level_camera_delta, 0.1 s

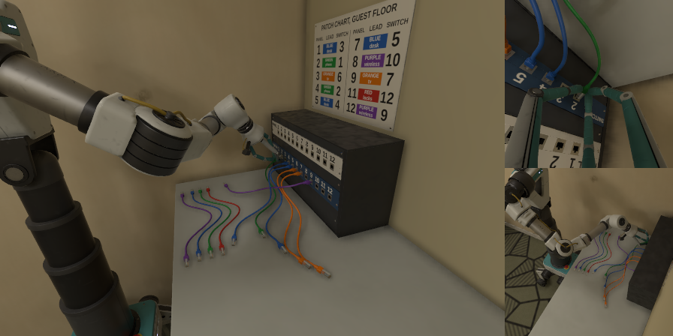R 64 346 887, 48 75 46, -61 -9 79, 6, tips 0 -20 198, 5 2 200, -3 1 200. Base. Camera 1262, -3 40 92, 100 6 0

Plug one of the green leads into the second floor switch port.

R502503497500500500505t500508498i485492494m514493494 B500500500
